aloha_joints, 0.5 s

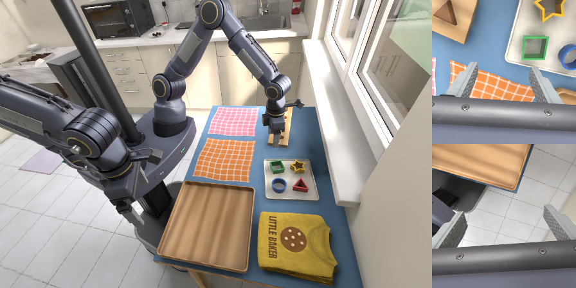R joints -36 -3 -31 119 -23 67 -24, 326 -252 281, 0 0 -100, 63 -78 0, 110. L joints 0 39 -6 92 -22 49 42, 507 247 131, -1 0 -100, 52 -85 0, 72. Torso joints 523. Base. Camera 679 -377 716, -43 59 -68, 86 49 -12
[-0.008, 0.688, -0.102, 1.611, -0.380, 0.861, 0.731, 0.65, -0.626, -0.047, -0.542, 2.078, -0.405, 1.164, -0.419, 1.00, 0.523, 0.000, 0.000, 0.000]

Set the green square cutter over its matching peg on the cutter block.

[-0.060, 0.924, -0.132, 1.460, -0.346, 0.790, 0.902, 0.65, -0.548, -0.061, -0.621, 2.040, -0.424, 1.156, -0.681, 1.00, 0.523, 0.000, 0.000, 0.000]
